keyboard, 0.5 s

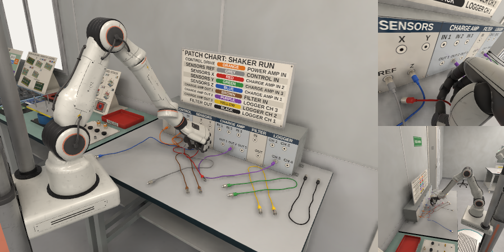R 64 668 1200, 4 96 28, 100 -4 2, 0, tips 26 57 154, 29 75 157, 9 62 100, -14 57 90, -30 57 81. Base. Camera 705, 1 41 91, 100 -3 0

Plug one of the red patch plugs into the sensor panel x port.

> a3 r38 s34 e17 middle 0 0 -6 ring 0 1 -6 little 0 1 -4
